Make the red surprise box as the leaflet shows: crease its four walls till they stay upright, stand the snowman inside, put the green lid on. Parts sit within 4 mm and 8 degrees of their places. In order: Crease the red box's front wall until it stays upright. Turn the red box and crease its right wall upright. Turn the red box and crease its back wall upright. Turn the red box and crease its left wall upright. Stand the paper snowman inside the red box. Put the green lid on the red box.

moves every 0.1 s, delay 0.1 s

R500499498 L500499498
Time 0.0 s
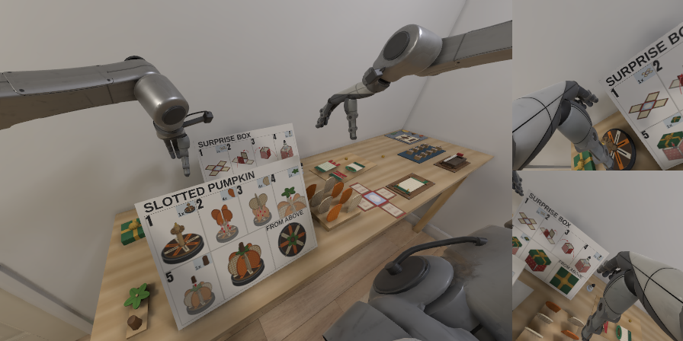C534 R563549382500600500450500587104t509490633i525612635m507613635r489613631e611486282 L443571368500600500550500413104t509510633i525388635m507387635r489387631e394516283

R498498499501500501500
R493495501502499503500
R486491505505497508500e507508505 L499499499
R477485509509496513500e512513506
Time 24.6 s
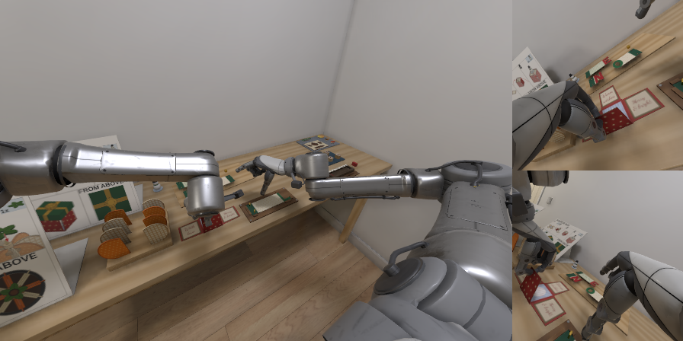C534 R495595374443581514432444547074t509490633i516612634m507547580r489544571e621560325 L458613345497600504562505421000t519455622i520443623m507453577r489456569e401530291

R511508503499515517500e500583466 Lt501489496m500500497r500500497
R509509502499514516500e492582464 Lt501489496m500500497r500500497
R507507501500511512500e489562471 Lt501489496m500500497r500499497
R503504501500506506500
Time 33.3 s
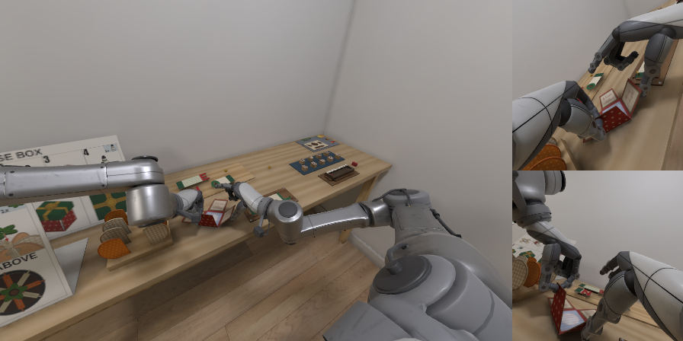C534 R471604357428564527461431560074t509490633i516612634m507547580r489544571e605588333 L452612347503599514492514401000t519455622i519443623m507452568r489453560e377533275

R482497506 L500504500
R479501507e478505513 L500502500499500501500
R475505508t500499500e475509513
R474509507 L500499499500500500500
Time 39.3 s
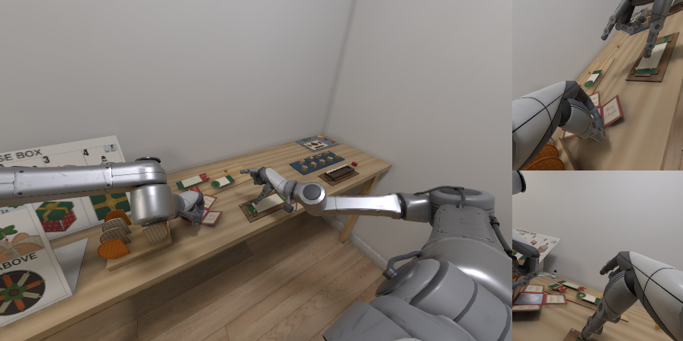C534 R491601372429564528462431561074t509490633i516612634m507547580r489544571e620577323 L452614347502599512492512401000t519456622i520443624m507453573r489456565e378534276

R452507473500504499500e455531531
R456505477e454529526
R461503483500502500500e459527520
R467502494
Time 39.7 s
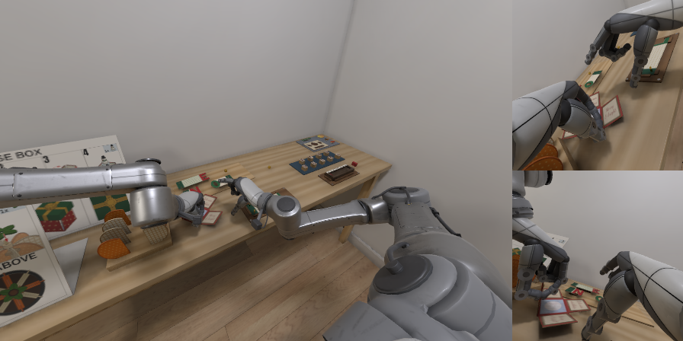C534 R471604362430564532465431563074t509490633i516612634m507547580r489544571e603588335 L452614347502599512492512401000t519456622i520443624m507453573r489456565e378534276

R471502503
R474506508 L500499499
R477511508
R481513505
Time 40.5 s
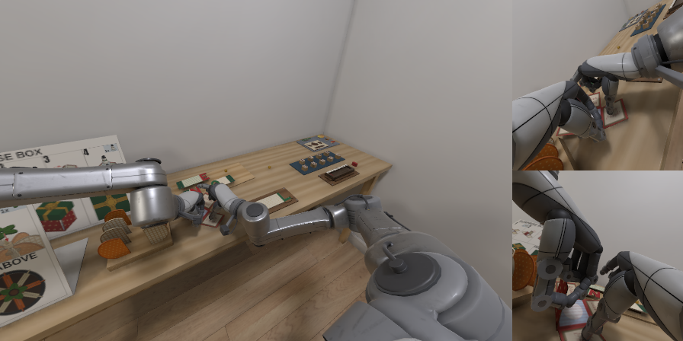C534 R452612365431564532465431564074t509490633i516612634m507547580r489544571e583601341 L452614347502599512492512401000t519456622i520443624m507453573r489456565e379534276

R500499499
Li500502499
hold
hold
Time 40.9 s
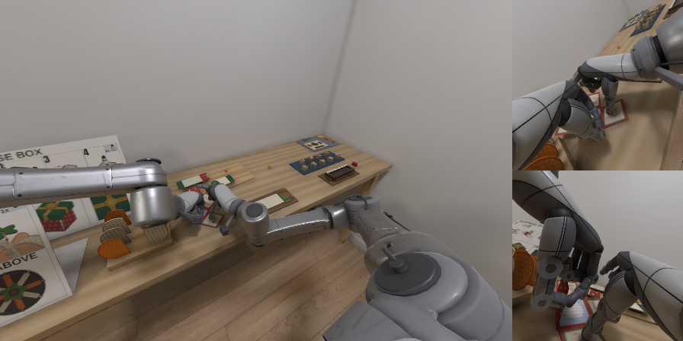C534 R452612365431564532465431564074t509490633i516612634m507547580r489544571e583601341 L452614347502599512492512401000t519456622i520443624m507453573r489456565e378534276

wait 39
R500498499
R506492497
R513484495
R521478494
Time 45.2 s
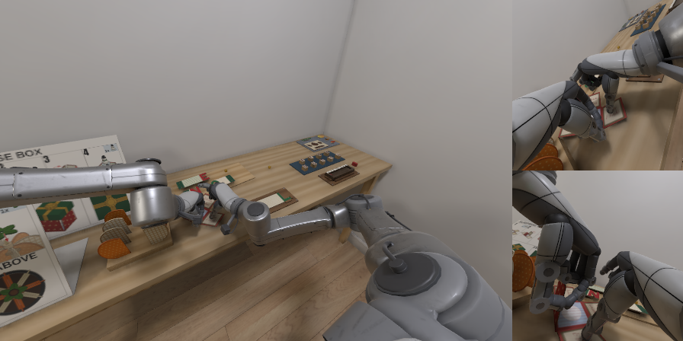C534 R454610364431564532465431564074t509490633i516612634m507547580r489544571e584600341 L453614347502599512492512401000t519456622i519443624m507453573r489456565e379534276

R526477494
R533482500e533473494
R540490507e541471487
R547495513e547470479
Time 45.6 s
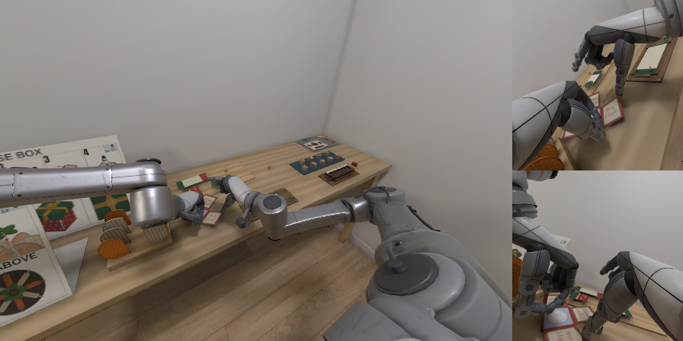C534 R466602364431564532465431564074t509490633i516612634m507547580r489544571e595591339 L452614347502599512492512401000t519456622i519443624m507453573r489456565e378534276

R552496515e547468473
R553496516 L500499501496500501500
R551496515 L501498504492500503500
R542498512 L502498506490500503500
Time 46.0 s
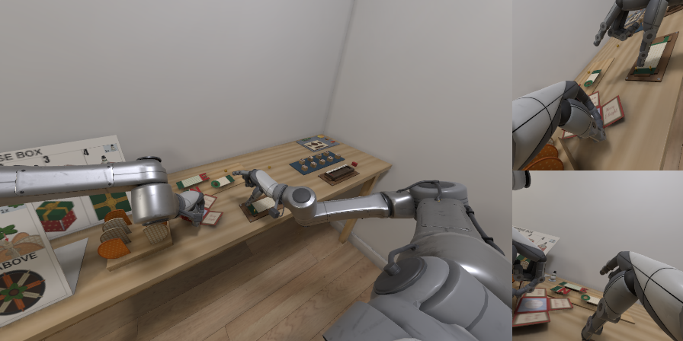C534 R488600371431565532465431564074t509490633i516612634m507547580r489544571e615577328 L452614348501600508492508401000t519456622i519443624m507453573r489456565e379533276

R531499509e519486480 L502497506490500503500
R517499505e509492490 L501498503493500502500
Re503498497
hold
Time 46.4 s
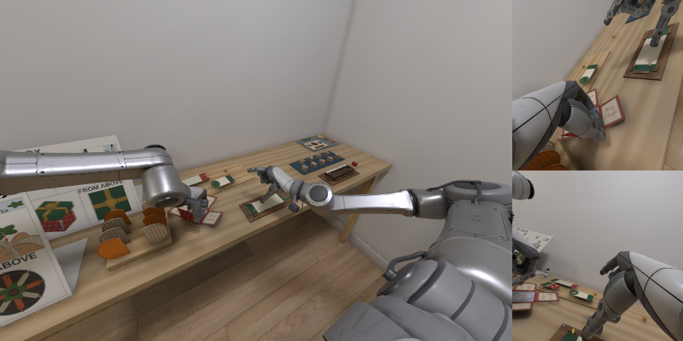C534 R500600374431565532465431564074t509490633i516612634m507547580r489544571e625570318 L453613349497600496492496400000t519456622i519443624m507453573r489456565e384530280

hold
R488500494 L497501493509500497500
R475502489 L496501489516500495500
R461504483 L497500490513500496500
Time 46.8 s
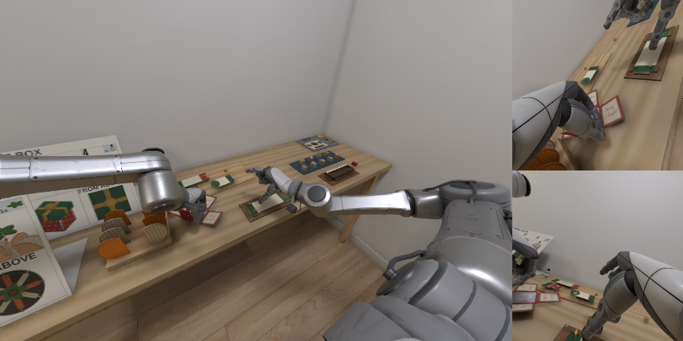C534 R496600373431564532466431564074t509490633i516612634m507547580r489544571e624571319 L452613348500600504492504400000t519456622i519443624m507453573r489456565e382531279

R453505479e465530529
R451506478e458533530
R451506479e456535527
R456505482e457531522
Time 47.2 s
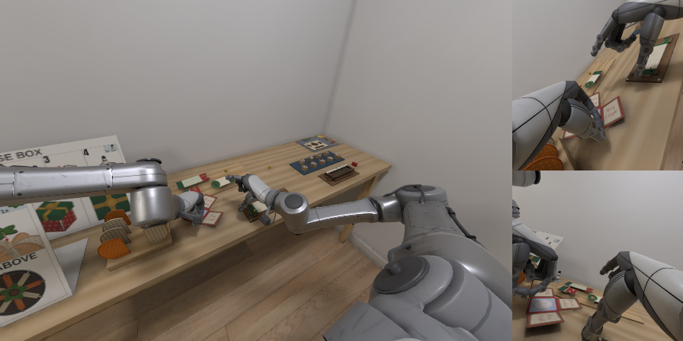C534 R477603365431564532466431564074t509490633i516612634m507547580r489544571e610583331 L452614347502599512492512401000t519456622i519443624m507453573r489456565e379533276

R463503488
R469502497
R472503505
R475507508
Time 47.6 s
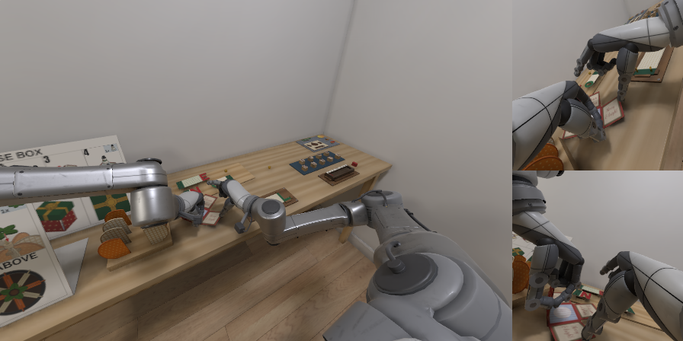C534 R462605362431564532465431564074t509490633i516612634m507547580r489544571e594594339 L452614347502599512492512401000t519456622i519443624m507453573r489456565e379533276

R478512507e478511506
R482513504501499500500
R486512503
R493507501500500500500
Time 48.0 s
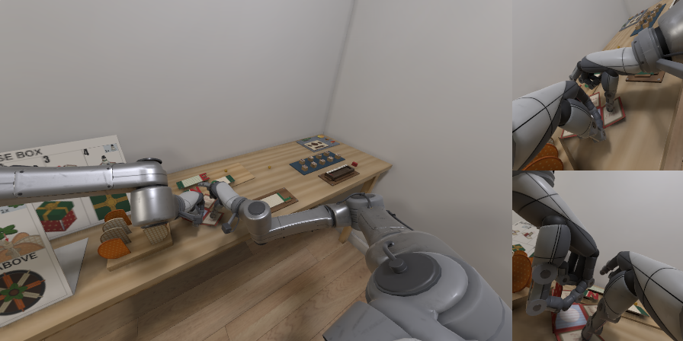C534 R453610365431564532465431563074t509490633i516612634m507547580r489544571e585599341 L453614347502599512492512401000t519456622i519443624m507453573r489456565e379533276

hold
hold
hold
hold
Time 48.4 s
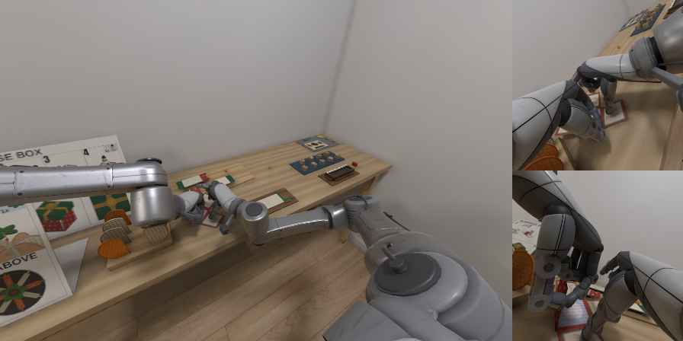C534 R452612366431564532465431563074t509490633i516612634m507547580r489544571e583601341 L453614347502599512492512401000t519456622i519443624m507453573r489456565e379533276

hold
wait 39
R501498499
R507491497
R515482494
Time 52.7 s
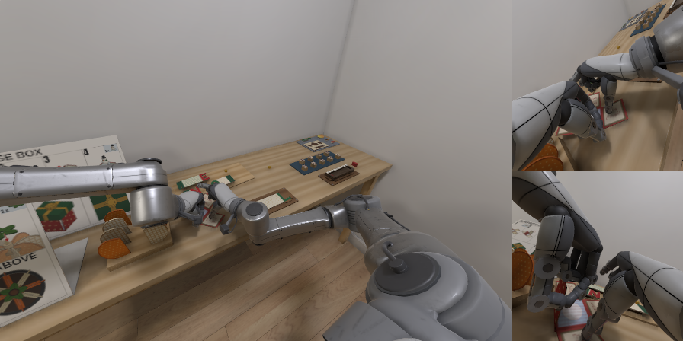C534 R452611366431565532465431563074t509490633i516612634m507547580r489544571e583601341 L453614347502599512492512401000t519456622i519443624m507453573r489456565e379533276

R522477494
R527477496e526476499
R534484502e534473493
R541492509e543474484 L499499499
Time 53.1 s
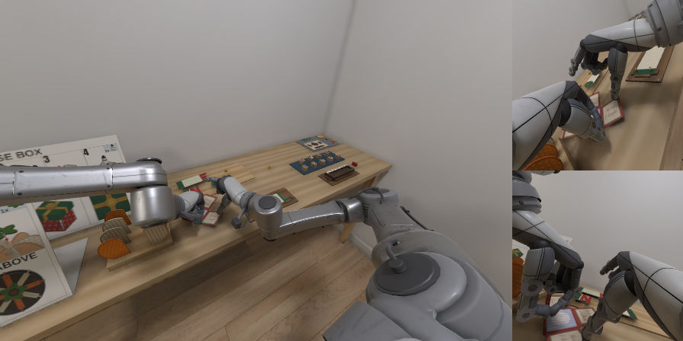C534 R462602364431564532465431563074t509490633i516612634m507547580r489544571e592593340 L453613347502599512492512401000t519456622i519443624m507453573r489456565e379533276

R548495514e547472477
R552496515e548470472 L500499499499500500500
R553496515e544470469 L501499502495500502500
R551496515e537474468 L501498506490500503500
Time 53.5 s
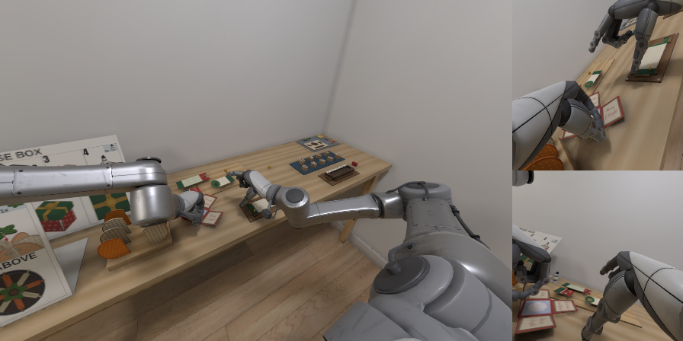C534 R483600370431565532465431563074t509490633i516612634m507547580r489544571e611580331 L452613347502599510492511401000t519456622i519443624m507453573r489456565e379533276

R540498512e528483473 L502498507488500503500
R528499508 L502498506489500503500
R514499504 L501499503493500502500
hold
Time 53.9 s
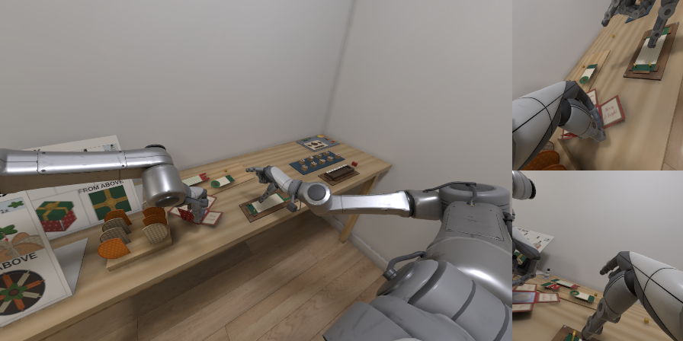C534 R499600375431565532465431563074t509490633i516612634m507547580r489544571e624572319 L453613350497600495492494400000t519456622i519443624m507453573r489456565e384530280

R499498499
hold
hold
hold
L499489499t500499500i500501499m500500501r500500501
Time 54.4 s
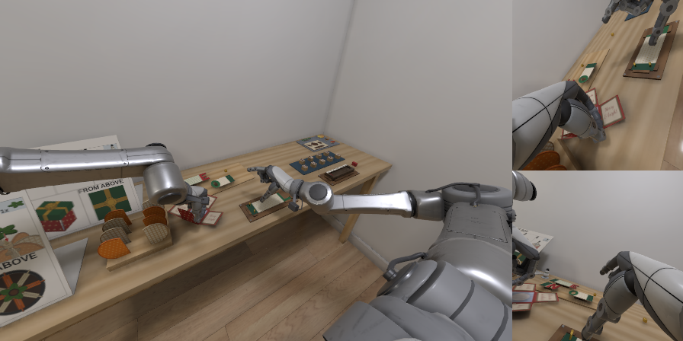C534 R499600375431565532465431563074t509490633i516612634m507547580r489544571e625572318 L453613350497600494492493401000t519456622i519443624m507453573r489456565e385529281

L496481499501501500500t499505501i500495500m500500502r500500503
L488483501502503499500t498511501i499490500m500502504r500501505
L479490504504505498500t498512500i498488500m500501504r500501505
L468495507506507497500m500501504
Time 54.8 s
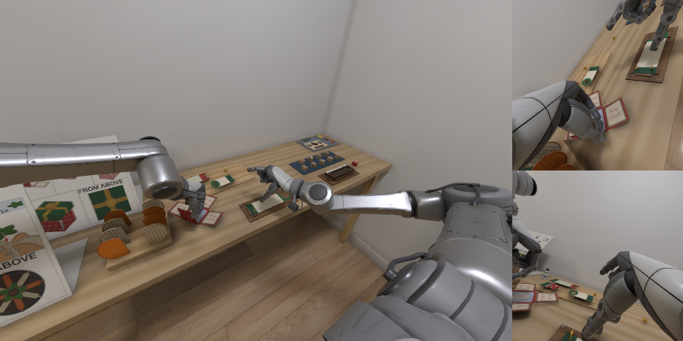C534 R499600375431564532465431563074t509490633i516612634m507547580r489544571e625572318 L451608350497600495490495401000t518460622i519438624m507453575r489456568e383527278

L462498508507508497500i499496500r500500502
L466499507506507498500t500501500m499499502
L476499505504505498500
L489499502
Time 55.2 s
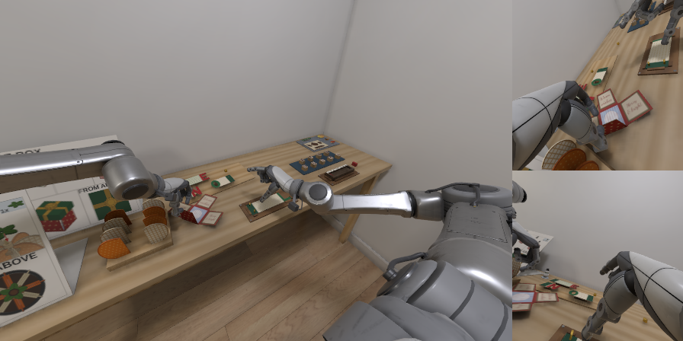C534 R499600375431565532465431563074t509490633i516612634m507547580r489544571e625572318 L437607354500600504479504402010t517468622i518430624m507454579r489457571e373531269

L496499500
hold
hold
L500506498t500499500i500501500
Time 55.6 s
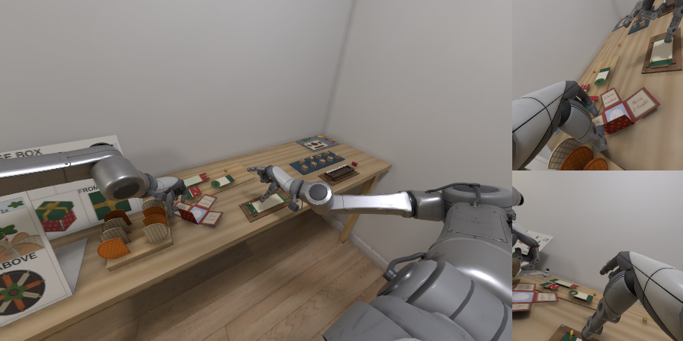C534 R499600375431564532465431563074t509490633i516612634m507547580r489544571e625572318 L434607355502600505478505403011t517468622i518430624m506453580r489457571e370533267

L500512497t501496500i501505500
L500513498e502505504
L499510499t501496500
L500506501t501496500i500505500
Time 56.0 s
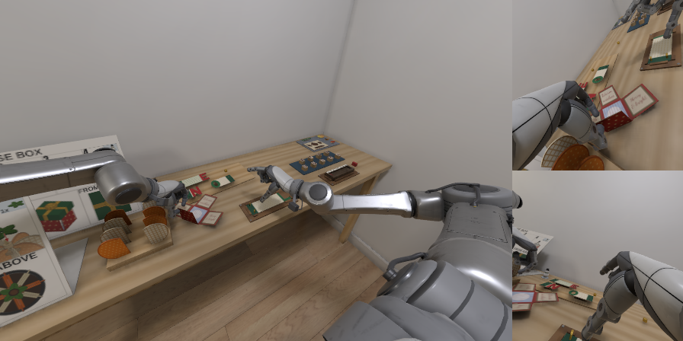C534 R499600375431565532465431563074t509490633i516612634m507547580r489544571e625572318 L434611355502600505478505403006t517465622i519433624m506453580r489457571e371534268

L501503502t501496500
L501500504t501496500i500505500
L502500504t501496501i501505500
Lt501496501i501505500
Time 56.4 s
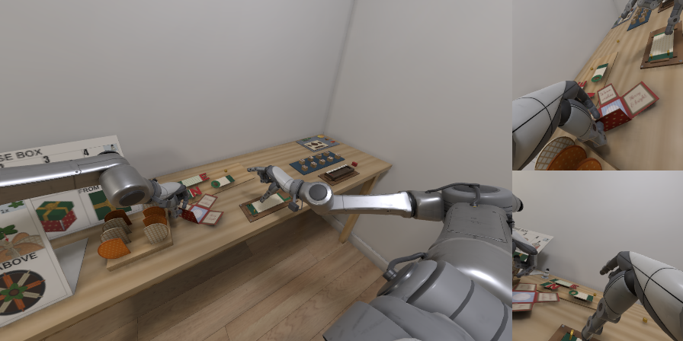C534 R499600375431564532465431563074t509490633i516612634m507547580r489544571e625572318 L434613356501600505478505403000t518461622i519437624m506453580r489457571e371535269

Lt501495500i501505499
Lt501498499i500502499
Lt501494498i501506497m500500499r500500499
R499500497 L500497498t501491496i501510495m500500497r500500497
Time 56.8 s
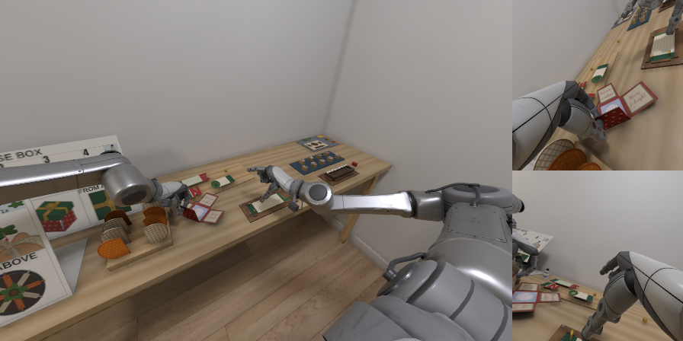C534 R499600375431564532465431563074t509490633i516612634m507547580r489544571e625572318 L435613357502600505478505403000t518457623i520441624m506453580r489457571e372536270

R497504488500499500500 L502489497t501488495i502512494
R493509475500498500500 L505481494t501489495m500500497r500500497
R490516462500497500500 L514481484501497500500t501489496m500500497r500500497
R487520454500496500500e496521497 L524486474502495500500t501489496m500500497r500500497
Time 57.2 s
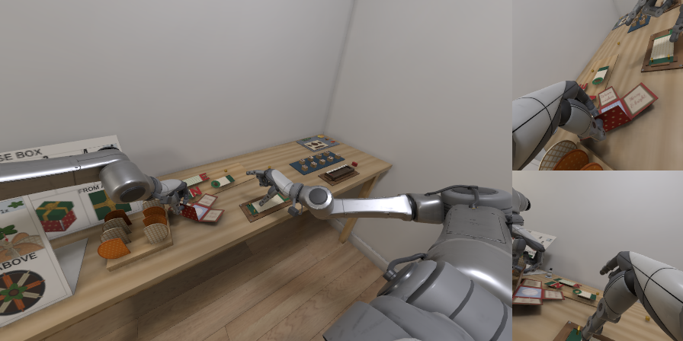C534 R498602370430565531464431563074t509490633i516612634m507547580r489544571e625574317 L436609356502600505478505403000t519455622i520443623m506453577r489457569e372533269

R483520451500496500500e493526499 L533493465503494500500t501489496m500500497r500500497
R481517452500497500500e489529501 L537498461504493499500t501490495m500500497r500499497
R482512462 L532501466504494499500t501490495m500500497r500499497
R486507473 L523502475504496499500t501490495m500500497r500499497
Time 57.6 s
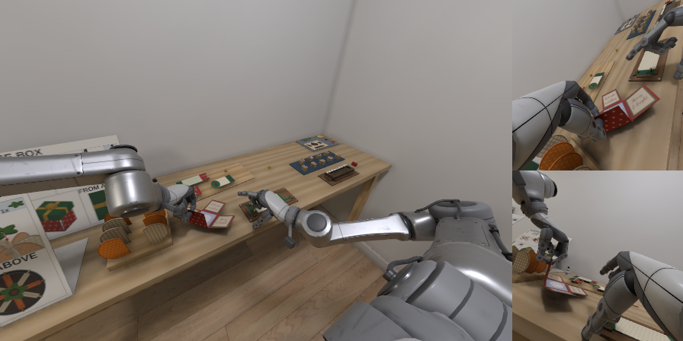C534 R491611351429564528462431561074t509490633i516612634m507547580r489544571e622585317 L449606343502599510486510401000t519455622i520443623m507453573r489456565e374528270

R492503486 L512501487502498499500t501490496m500500497r500499497
R497500495 L503500495t501490496m500499497
Lt501490496r500499499
L500500499500500500500t501490496m500499499r500498499
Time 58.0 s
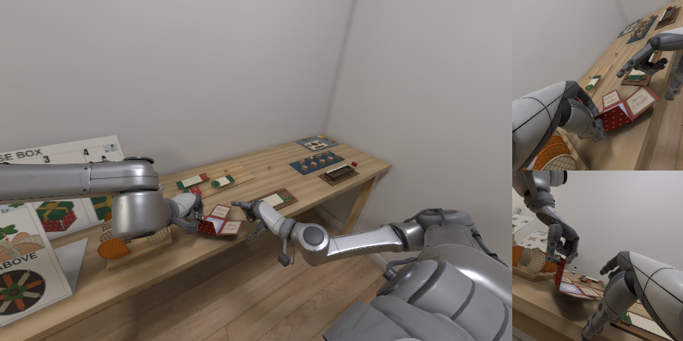C534 R487613344429564528461431561074t509490633i516612634m507547580r489544571e620591317 L455606337503599514491514401000t519455622i520443623m507453569r489455561e376529272

Lt501490496
L500499498
R499499498
R492500494
R485500491500501500500
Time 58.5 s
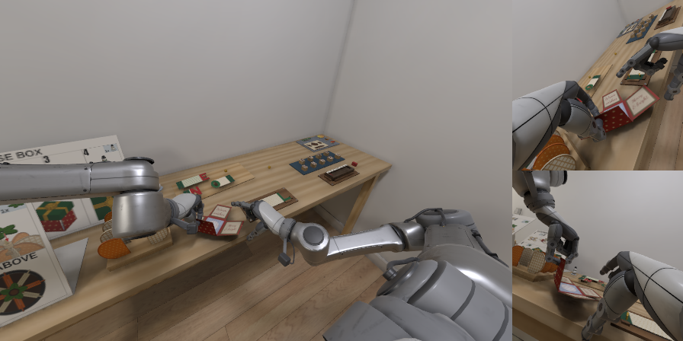C534 R487613344429564527461431561074t509490633i516612634m507547580r489544571e620591317 L455606337503599514491514401000t519455622i520443623m507452568r489453560e376529272

R482499495
R484499500e483511512 L499500499
R490499502 L500505499
R497499503 L500511499
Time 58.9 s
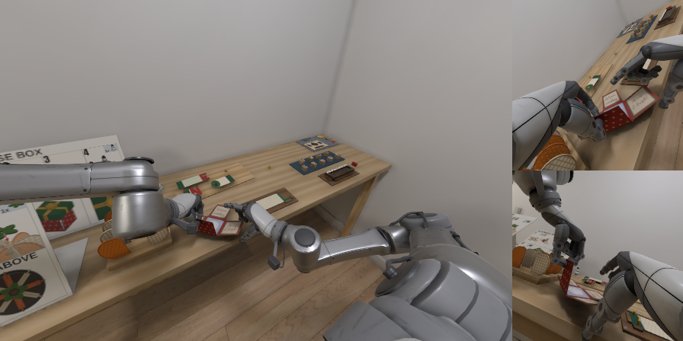C534 R481613342429564528462431561074t509490633i516612634m507547580r489544571e613598320 L455606337503599514491514401000t519455622i520443623m507452568r489453560e376529272

R499498502 L500513498
R499497503 L500512499
R497495503 L500510499
R496492503 L500508500499500500500
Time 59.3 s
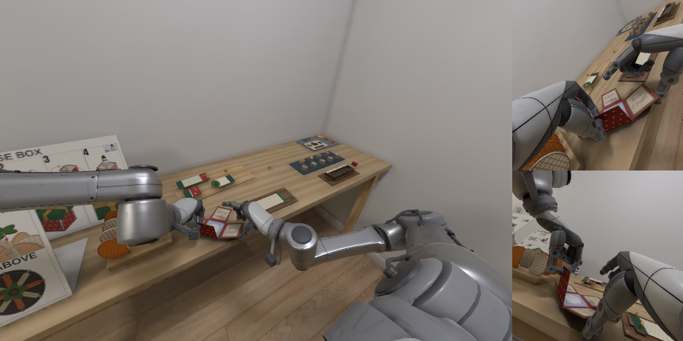C534 R480612344429564528462431561074t509490633i516612634m507547580r489544571e612597322 L455611337503599514490514401000t519455622i520443623m507452568r489453560e376532273

R493487503 L500505500
R491485504
R494489502
hold
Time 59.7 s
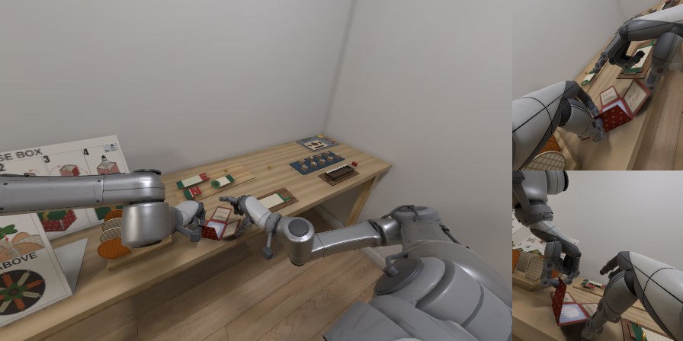C534 R477608346429564528462431561074t509489633i516612634m507547580r489544571e609596325 L455614337502599513490513401000t519455622i520443623m507452568r489453560e376534274

hold
hold
R492493501
R485488504
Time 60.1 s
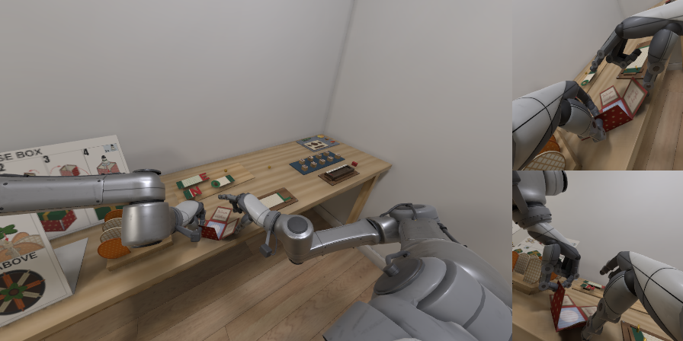C534 R476607346429565528462431561074t509489633i516612634m507547580r489544571e609596326 L455614337502599513490513401000t519455622i520443623m507452568r489453560e376534274

R482490506e480499517 L499500499
R482494507
R479500508
R476505509t500501500
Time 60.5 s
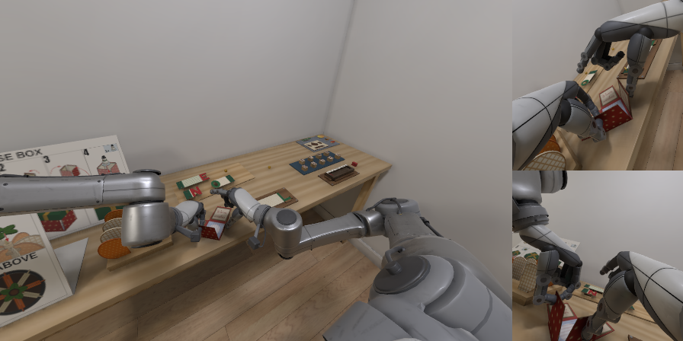C534 R469604349429565528461431561074t509489633i516612634m507547580r489544571e602596332 L455614337502599513490513401000t519455622i520443623m507452568r489453560e376534274

R475510508
R476513505
R481514503e480514503
R486512502e485510502
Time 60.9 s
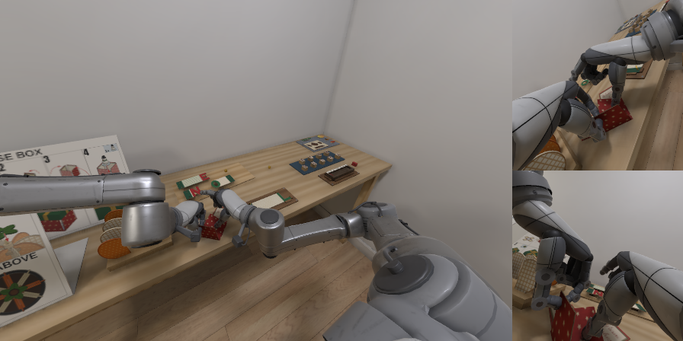C534 R459609353429565528461431561074t509490633i516612634m507547580r489544571e592603335 L455614337502599513491513401000t519455622i520443623m507452568r489453560e376534274

R492507501
hold
hold
hold
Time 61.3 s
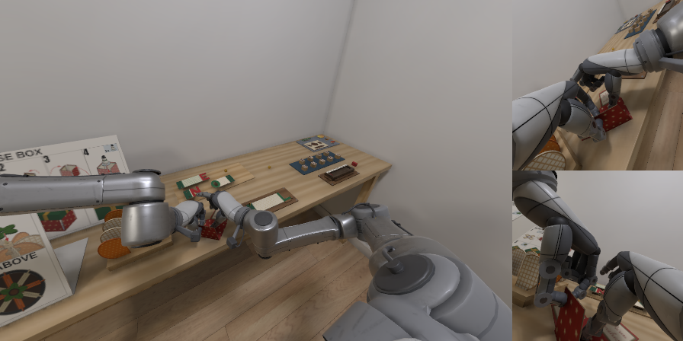C534 R456611354429565528461431561073t509491633i516612634m507547580r489544571e588605336 L455614337502599513490513401000t519455622i520443623m507452568r489453560e376534274

hold
hold
Rt500499499
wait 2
Rt500501500
Rt500503501
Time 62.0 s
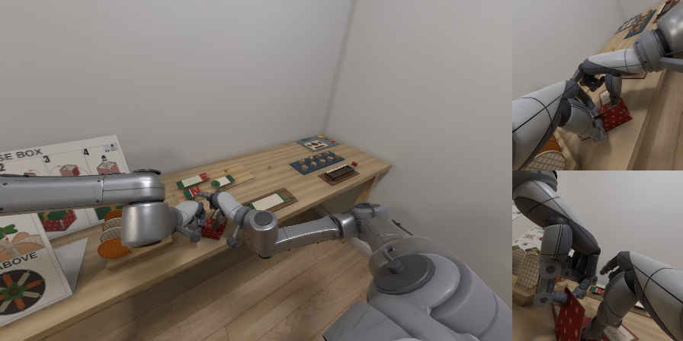C534 R456611354429565528461431561074t509490632i516612634m507547580r489544571e588605336 L455614337503599513490513401000t519455622i520443623m507452568r489453560e376534274

Rt500504501
hold
hold
hold
Rt499497500
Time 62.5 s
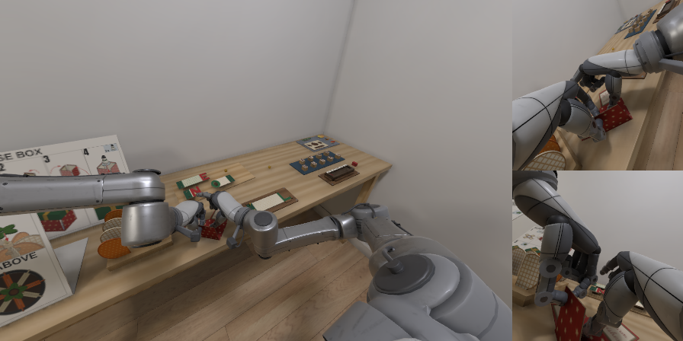C534 R456611354429565528461431561070t509494633i516612634m507547580r489544571e588605336 L455614337503599513490513401000t519455622i520443623m507452568r489453560e376534274

Rt499496500
hold
Rt499496499
Rt499496499
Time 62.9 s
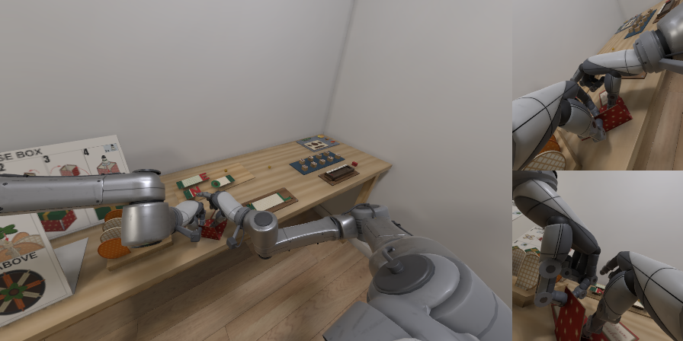C534 R456611354429564528462431561071t509493634i516612634m507547580r489544571e588605336 L455614337503599513490513401000t519455622i520443623m507452568r489453560e376534274

Rt499495498
hold
Rt499494498
hold
hold
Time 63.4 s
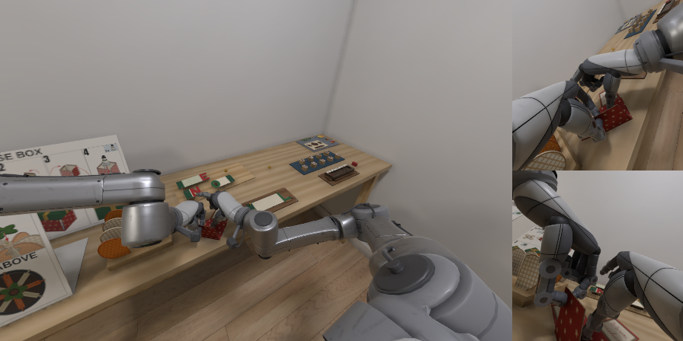C534 R456611354429565528462431561072t509491633i516612634m507547580r489544571e588605336 L455614337503599513490513401000t519455622i520443623m507452568r489453560e376534274

hold
Rt499495498
hold
hold
hold
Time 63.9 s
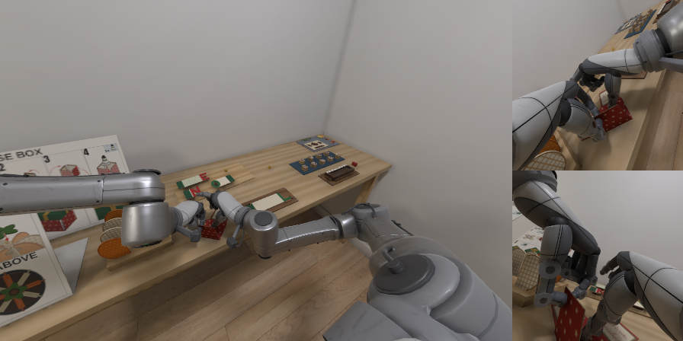C534 R456611354429565528461431561073t509490633i516612634m507547580r489544571e588605336 L455614337503599513490513401000t519455622i520443623m507452568r489453560e376534274

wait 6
Rt499497498
hold
Rt500499499
Rt500502501
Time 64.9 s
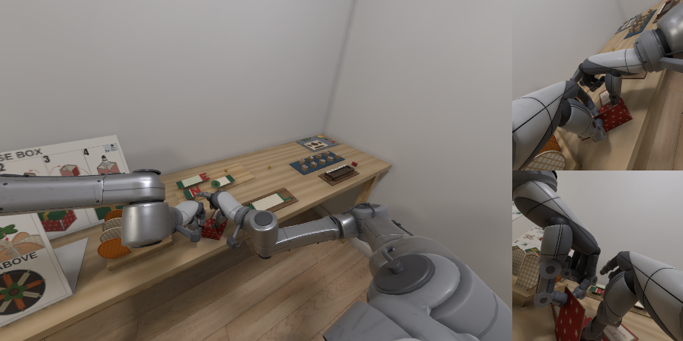C534 R456611354429565528461431561074t509490632i516612634m507547580r489544571e588605336 L455614337503599513490513401000t519455622i520443623m507452568r489453560e376534274

Rt500504502
Rt500505502
Rt500504501
hold
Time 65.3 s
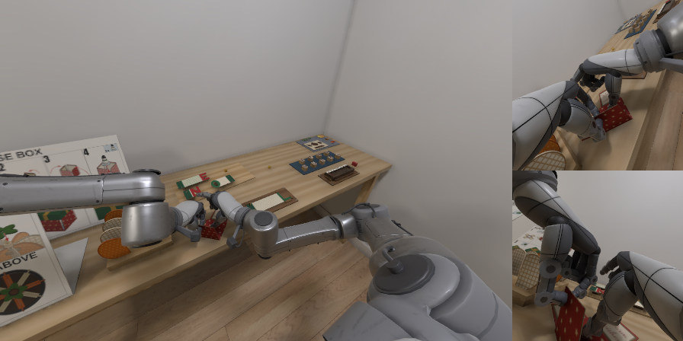C534 R456611354429565528461431562070t509493634i516612634m507547580r489544571e588605336 L455614337503599513490513401000t519455622i520443623m507452568r489453560e376534274

Rt500500499
Rt499496499
hold
Rt499496500
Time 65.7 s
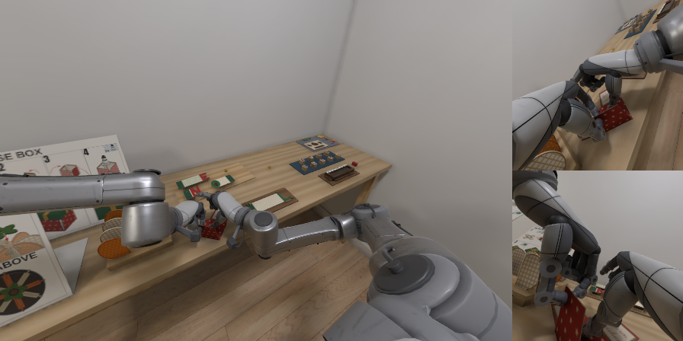C534 R456611354429564528462431561071t509493633i516612634m507547580r489544571e588605336 L455614337503599513490513401000t519455622i520443623m507452568r489453560e376534274

hold
Rt499496499
hold
R504496498t499495498
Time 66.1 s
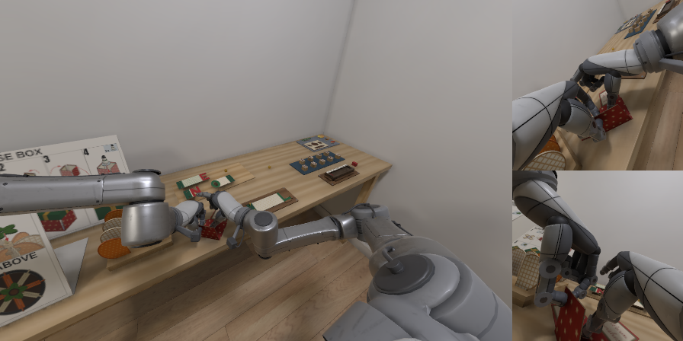C534 R456611354429565528462431561071t509493634i516612634m507547580r489544571e588605336 L455614337503599513490513401000t519455622i520443623m507452568r489453560e376534274

R511489496501498500500
R520484495501497500500
R528484495500498500500t500501500
R535490497t500502501e537475488
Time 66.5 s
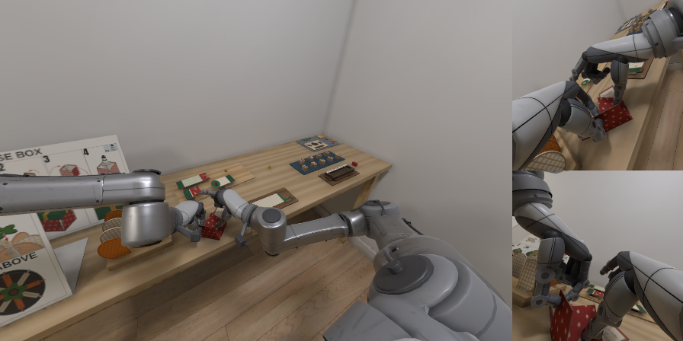C534 R462607352428564527460431560076t509488632i516612634m507547580r489544571e593601335 L455614337503599513490513401000t519455622i520443623m507452568r489453560e376534274

R542499500
R547506502 L500500500497500501500
R550509503e548479463 L501499502494500502500
R545509503e540480466 L501499504492500502500
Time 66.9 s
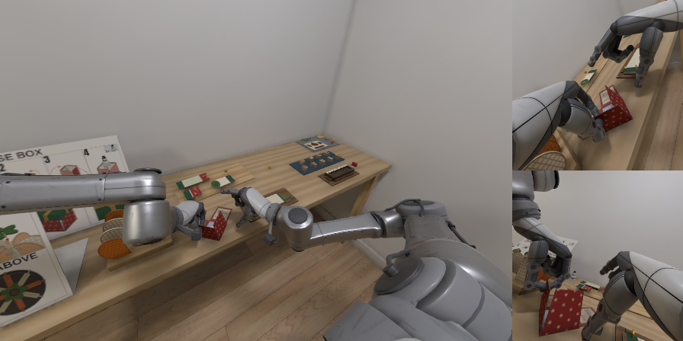C534 R481607353428565526460431560074t509490633i516612634m507547580r489544571e612592326 L455614338502600510490510401000t519455622i520443623m507452568r489453560e377534274

R534507502e528487472 L500499504491500502500
R520504501 L500499503493500501500
hold
hold
